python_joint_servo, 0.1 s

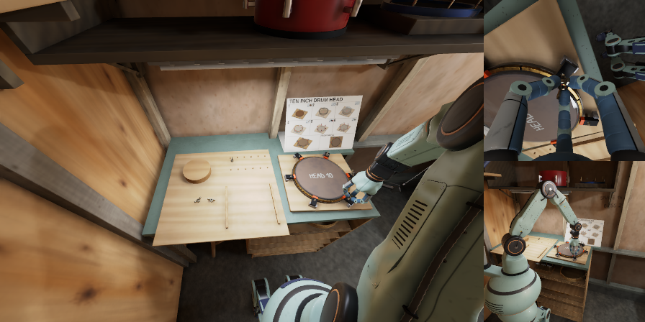R joints 40 28 111 8 35 -169, 337 -298 81, 0 0 -100, -53 85 0, 13, tips 0 -15 147, 11 6 146, -13 7 146. Torso joints 281. Base. Head -5 50. Camera 49 203 708, 64 -6 -77, -9 -100 0
arm.servo_j([0.697, 0.496, 1.942, 0.145, 0.610, -2.944])
arm.gripper.move(0.013)
arm.move_thumb(0.000, -0.015, 0.147)
arm.move_index(0.011, 0.006, 0.146)
arm.move_middle(-0.013, 0.007, 0.146)
torso.move(0.281)
base.move(0.000, 0.000, 0.000)
head.move(-0.088, 0.872)

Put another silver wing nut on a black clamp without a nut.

arm.servo_j([0.697, 0.519, 1.942, 0.149, 0.588, -2.949])
arm.gripper.move(0.000)
arm.move_thumb(0.000, -0.010, 0.145)
arm.move_index(0.010, 0.004, 0.145)
arm.move_middle(-0.010, 0.003, 0.144)
head.move(-0.086, 0.872)
